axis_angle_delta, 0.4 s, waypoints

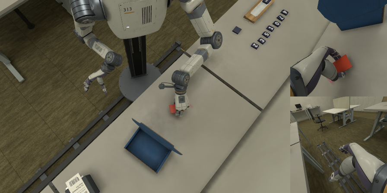R 290 -317 115, 64 -27 -72, -39 -92 0, 96, tips 15 -12 123, 21 106 124, 4 106 125, -13 107 122, -28 104 102. L 499 117 45, 0 1 -100, -99 11 0, 49, tips 15 -14 124, 23 -78 125, 6 -78 125, -10 -42 57, -22 -42 51. Base. Camera 712 -118 1013, -33 7 -94, 26 96 -2

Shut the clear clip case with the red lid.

right position: 0.0 0.0 0.0
left position: -5.4 2.2 0.7; rotation: 0.00 0.02 -1.00 26.1; gripper: 3.5; thumb: 0.1 -1.8 -0.3; index: -0.1 0.9 -0.1; middle: 0.0 0.9 -0.2; ring: 0.0 0.0 0.0; little: 0.0 0.0 0.0
base: 0.0 0.0 0.0
